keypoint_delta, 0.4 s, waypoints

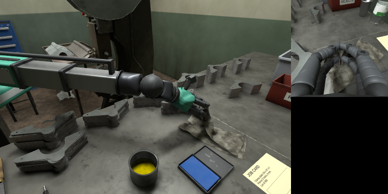R 217 358 519, 81 51 28, 33 0 -95, 0, tips 18 -3 147, 18 6 148, -18 11 148, -18 -6 148. Camera 1220, 0 52 86, 100 1 0

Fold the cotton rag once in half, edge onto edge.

R466519510483533480481533471t500527483i500461472m500461474r500540472
